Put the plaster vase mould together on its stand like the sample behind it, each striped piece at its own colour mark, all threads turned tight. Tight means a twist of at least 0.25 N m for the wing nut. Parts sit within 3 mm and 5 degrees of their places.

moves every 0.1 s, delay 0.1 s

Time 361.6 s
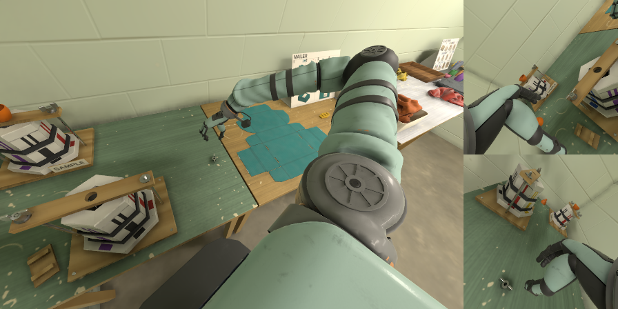C552 R494607348501600500400501491037t513515604i518564605m504564605e578530330 L392562248500600500537500407081t513511603i518412605m503410605e390527153 E458546

R503506498
R504516497
R503526498500501501500
R501532499
R501531499
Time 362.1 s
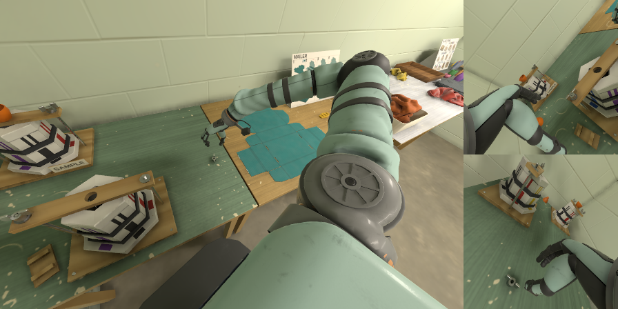C552 R495616348500600500400500492037t513515604i518564605m504564605e577533331 L392562249500600500537500407081t513511603i518412605m503410605e390527154 E458546

R501527499
R501520500
R501512499
R500505499
hold
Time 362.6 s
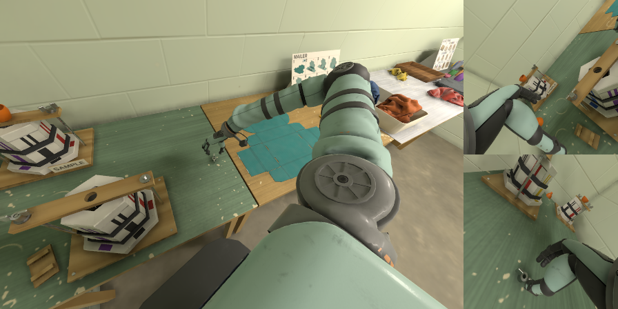C552 R495628347500600500400500492037t513515604i518564605m504564605e573540333 L392561248500600500537500407081t513511603i518412605m503410605e390527153 E458546

hold
hold
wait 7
R501506499
R501514499
R500514500
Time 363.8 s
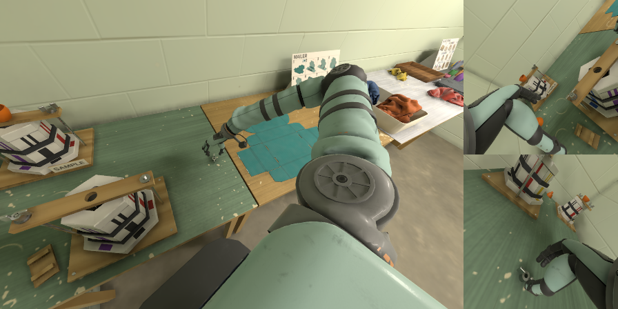C552 R495630348500600500400500492037t513515604i518564605m504564605e573541334 L392562248500600500537500407081t513511603i518412605m503410605e390527153 E458546

R500510500
R501505499e495502502
R501501499
hold
hold
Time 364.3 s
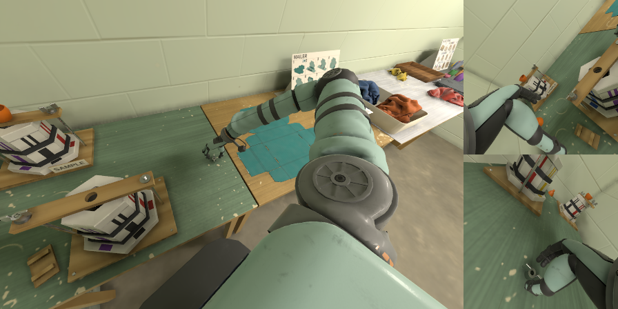C552 R495635348500600500400500492037t513515604i518564605m504564605e571544335 L391562249500600500537500407081t513511603i518412605m503410605e390527153 E458546

hold
R500499500
hold
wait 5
R501503499500499500500t500501500i500499500m500499500
R501507499500498500500t500505500i500495500m500495500
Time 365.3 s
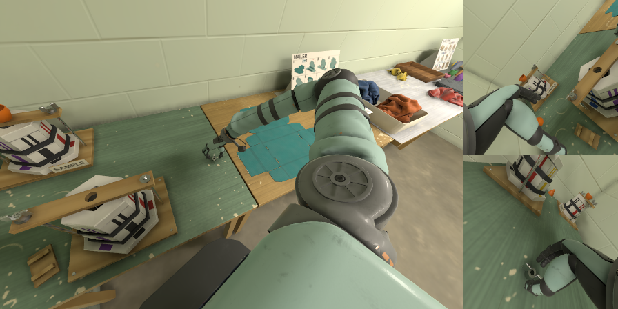C552 R495635348500600500400500492037t513515604i518564605m504564605e571544335 L392562249500600500537500407081t513511603i518412605m503410605e390527153 E458546

R500507499500498500500
R500505499t500505500i500496500m500495500
R501502499t500504500i500496500m500495500
R501500499t500504500i500496500m500495500
Rt500504500i500496500m500495500
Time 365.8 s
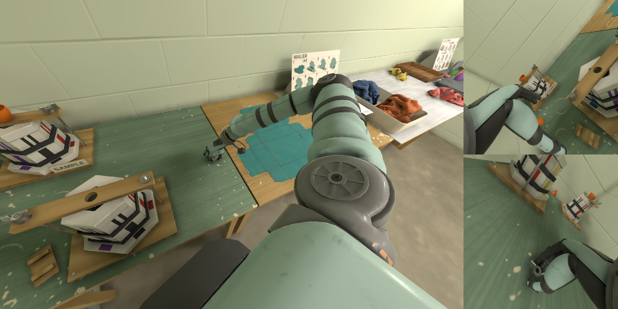C552 R495639348500600500401500489025t513521605i518558605m504558605e570547335 L392562249500600500537500407081t513511603i518412605m503410605e390527153 E458546

Rt500504500i500496500m500495500
Rt500504500i500496500m500495500
Rt500505500i500495500m500495500
Rt500505500i500495500m500495500
Rt500502500i500499500m500499500
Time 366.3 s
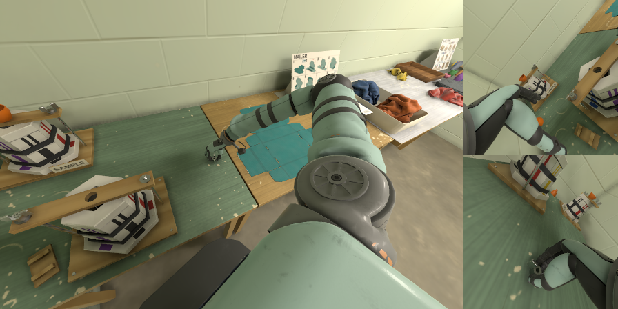C552 R495639348500600500401500489013t513526605i518552605m504551606e570547335 L391562249500600500537500407081t513511603i518412605m503410605e390527153 E458546

Rt500508497i500497498m500498498
Rt501514495i500493497m500496497
Rt501517493i499490496m500494497
R500496499t501515495
R500485499500499500500t501515495i499489497
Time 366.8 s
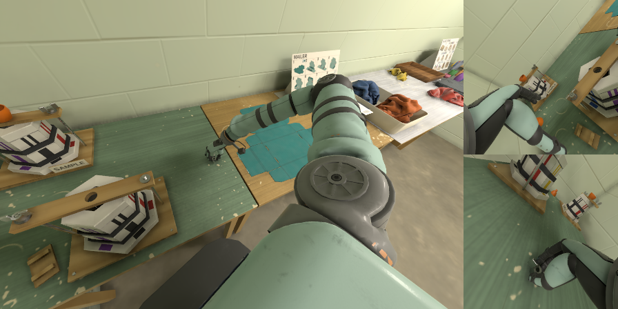C552 R495639348500600500401500489010t513528604i518552605m503549605e570547335 L392562249500600500537500407081t513511603i518412605m503410605e390527153 E458546

R500471499t500510497i500492498m500496499
R499456498500497500500m500497499
R497445494500495500500
R491442487500495500500t501513496i500491497m501496498
R484444479499494500500t501514495i500490496m501495498e501477495
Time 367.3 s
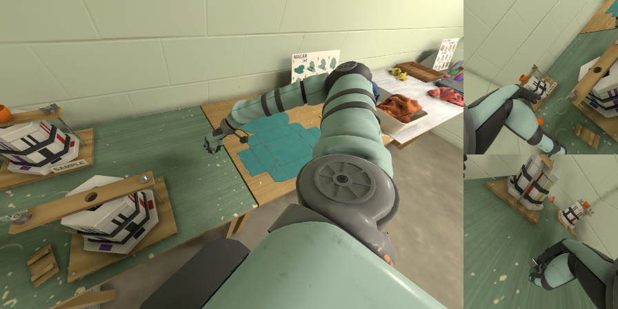C552 R494621347500600500401500485010t513528604i518552605m503549605e575538333 L392562248500600500537500407081t513511603i518412605m503410605e390527153 E458546

R477451470499493500500t501515495i499489496e493480499
R472458463500493500500
R468465458500493500500
R466471455499492500500
R466474454499492500500
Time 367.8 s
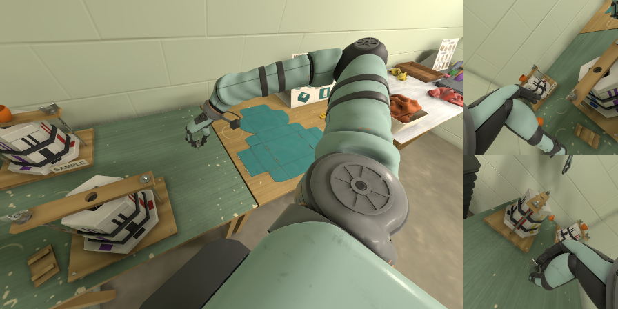C552 R480596330500600501404500473010t513528604i517551605m504549605e571528332 L391562249500600500537500407081t513511603i518412605m503410605e390527154 E458546

R466474454500493500500e461484506
R466474455500494500500
R467476456499494501500t501513496i500491497m500496498
R471482460499495501500t501514495i500490497m500495498
R476489467500496501500t501515495
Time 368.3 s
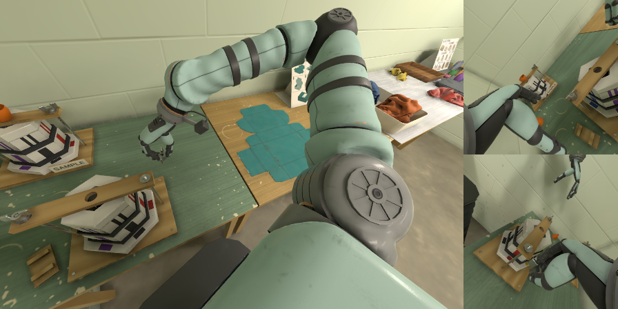C552 R461583306501600500408501460010t513528604i517551605m504549605e550520335 L392562248500600500537500407081t513511603i518412605m503410605e390527153 E458546

R485500479i499489496
R494508490t501513496i499491497m500496498
R499507496t500511496i500492497
R501503499t500510497m500497499
hold
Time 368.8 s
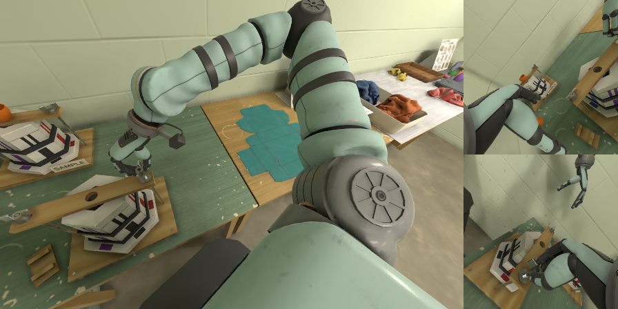C552 R453583295500600500410500457010t513528604i518551605m503549605e538518335 L392562248500600500537500407081t513511603i518412605m503410605e390527153 E458546

Ri499493498
hold
R501499499
hold
hold
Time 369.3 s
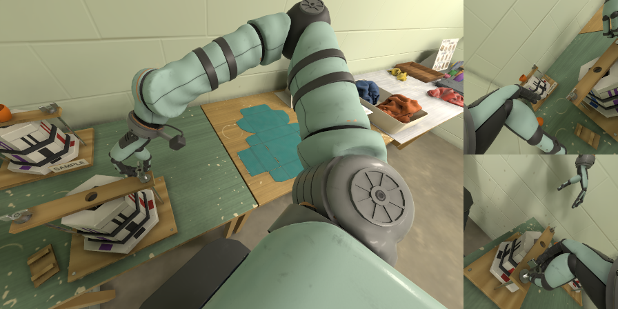C552 R453584295500600500410500457010t513527604i518551605m503549605e537518335 L392562248500600500537500407081t513511603i518412605m503410605e390527153 E458546

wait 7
R502500500
R502501500
R501502500e499499500
R501502500
R501502500
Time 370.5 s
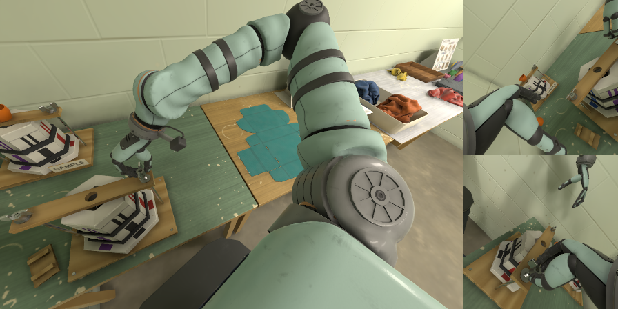C552 R453585295500600500410500457010t513527604i518551605m503549605e537518335 L392562248500600500537500407081t513511603i518412605m503410605e390527153 E458546

R501501499
R501500499
R502500499
Rt502511497m500496498
hold
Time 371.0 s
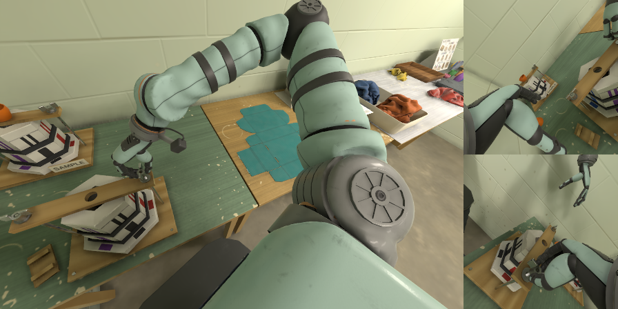C552 R453586295500600500410500457010t513527604i518551605m503549605e537518335 L392561248500600500537500407081t513511603i518412605m503410605e390527153 E458546

hold
hold
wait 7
R501499500
R501500500
R501501500t500510497i499492497m501497499
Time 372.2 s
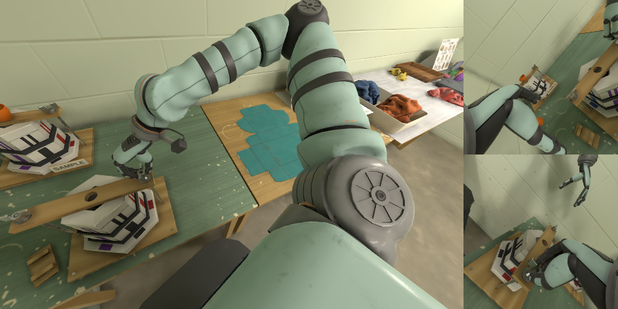C552 R453586296500600500410500457010t514527604i518552605m503549605e537518335 L392561248500600500537500407081t513511603i518412605m503410605e390527153 E458546

hold
R501500500
hold
hold
R501499499
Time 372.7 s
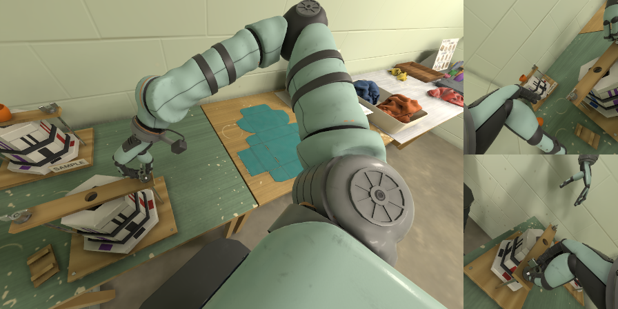C552 R453587296500600500410500457010t513527604i517551605m504549605e537519335 L392561248500600500537500407081t513511603i518412605m503410605e390527153 E458546

R501499498
R502499498
R503499500
hold
R501499500
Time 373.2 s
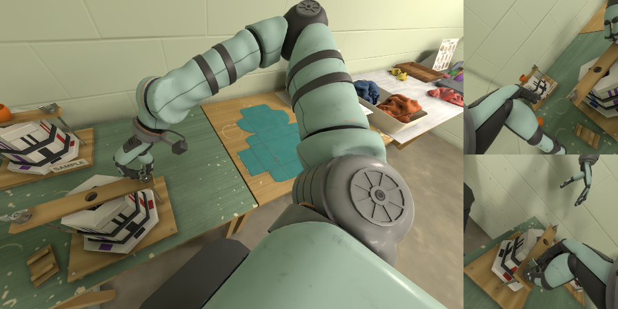C552 R454587296500600500410500457010t513527604i517552605m504549605e537519335 L392561248500600500537500407081t513511603i518412605m503410605e390527153 E458546

R501500500
R501501500
R501501499
hold
hold
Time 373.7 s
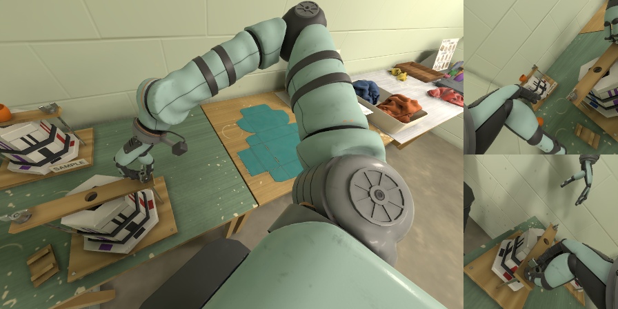C552 R453588296500600500410500457010t513527604i517551605m504549605e537519335 L392561248500600500537500407081t513511603i518412605m503410605e390527153 E458546

hold
hold
hold
Rt499510497i500492497
hold
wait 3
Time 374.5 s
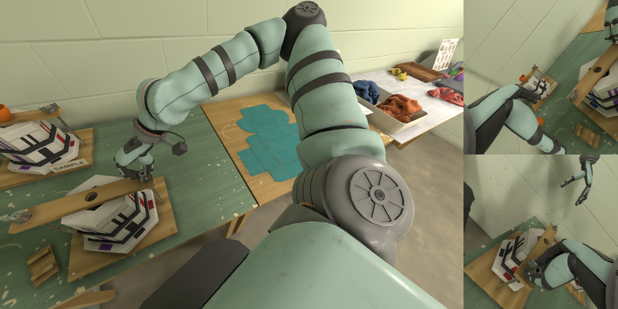C552 R453588296500600500410500457010t512527604i517551605m504549605e537519335 L392561248500600500537500407081t513511603i518412605m503410605e390527153 E458546

hold
R501500500t500505499i500496499m500498499
R501501500t501500500i500500501m500499500
R501501500t500499500i500501500m500501500
R501500499t500499500i500501500m500502500
R499499498t500498499i500502499m500503499
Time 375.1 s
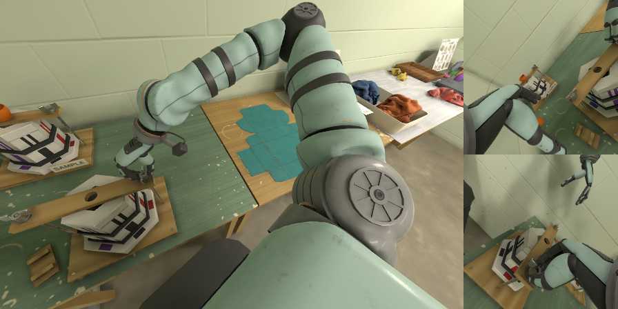C552 R453589296500600500410500457013t513526605i517553606m504550606e536520336 L392561248500600500537500407081t513511603i518412605m503410605e390527153 E458546

R497499497t500497500i500503500m500503500
R496499497t500492500i500509500m500510500
R495499496t500486499i500514500m500515500
R498499490t501485499m500514500
R500499485t501488499m500508500
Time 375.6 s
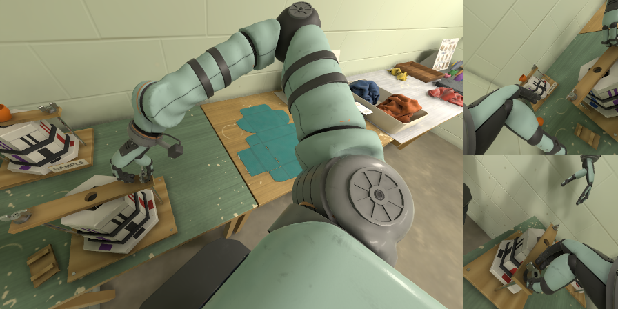C552 R451589294500600500410500457032t512516605i517562605m504560605e533520335 L392561248500600500537500407081t513511603i518412605m503410605e390527153 E458546

R497499484t500498500
R492499486t500503500
R487499492500502500500
R484499499500505500500t500504500
R484499506500506500500
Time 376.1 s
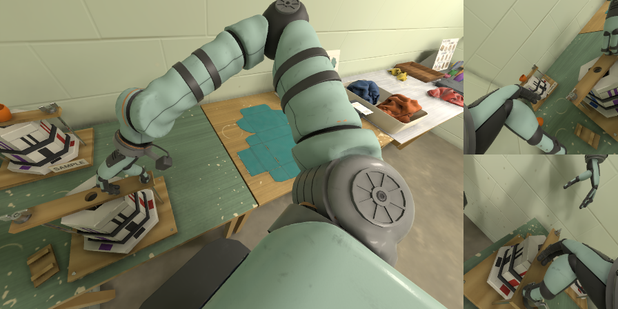C552 R447589288500600500409500458049t513506604i517568605m504568605e526518334 L392561248500600500537500407081t513511603i518412605m503410605e390527153 E458546

R487499512500506500500t499507501
R493499516500506501500
R499499519500506501500t497506500e505500501
R506500519500507500500t496504500
R512500517500507500500t495502499
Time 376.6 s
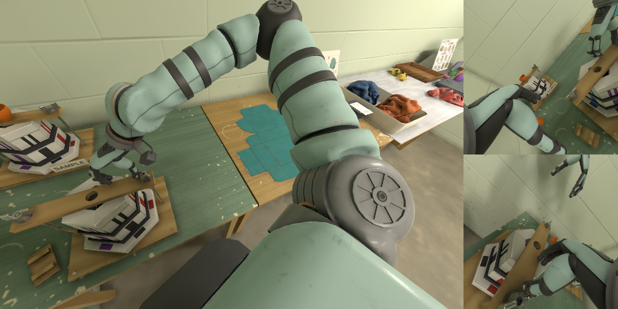C552 R441589294500600500405500469043t516513605i517568605m504568605e524518333 L392562249500600500537500407081t513511603i518412605m503410605e390527154 E458546

R517500510500506500500t495499500
R520500504500506501500t496496500
R518499496500506501500t497494500
R515499490500506500500t499493500
R508499485500506500500t501493500
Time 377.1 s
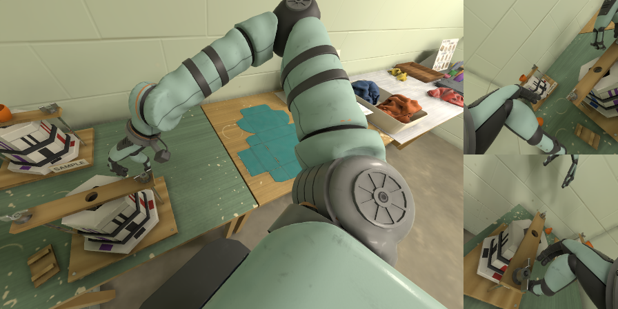C552 R449589298500600500402500482040t509515604i517568605m504568605e532517334 L392562248500600500537500407081t513511603i518412605m503410605e390527153 E458546

R502499484500507500500t503494500
R495499485500507500500t504496500
R489499488500506500500t505498500
R485499493500506500500t507500500
R483499500500507500500t507503501
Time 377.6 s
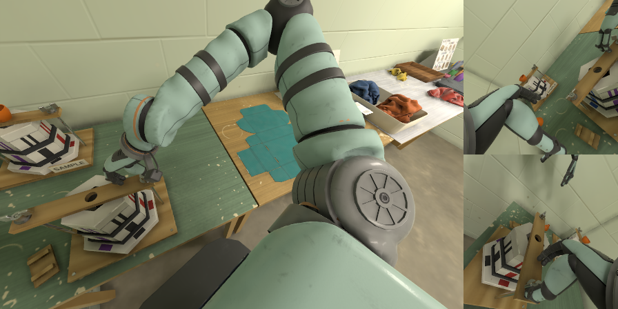C552 R448589291500600500400500494050t508506604i517568605m504568605e526516332 L392562248500600500537500407081t513511603i518412605m503410605e390527153 E458546

R485499507500507500500t506506501
R488498513500507501500t503508501
R494499518500507501500t501509500
R501499519500506500500t498509500
R509499518501506500500t496508500
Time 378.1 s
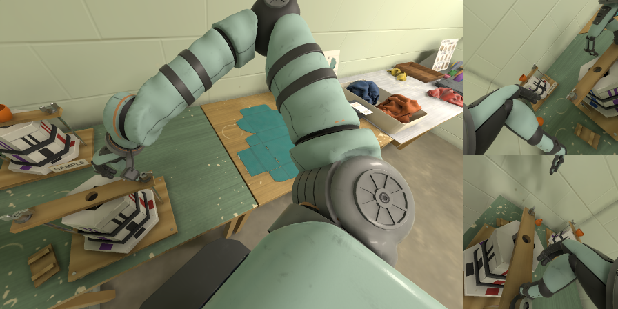C552 R441590296500600500400500507048t518507605i517568605m504568605e522516332 L392562249500600500537500407081t513511603i518412605m503410605e390527154 E458546

R514500515501506500500t494505500
R518500509500506500500t492502499
R520500502500506500500t492498499
R518500494500506501500t494495500e505496499
R514500490500506501500t496493500
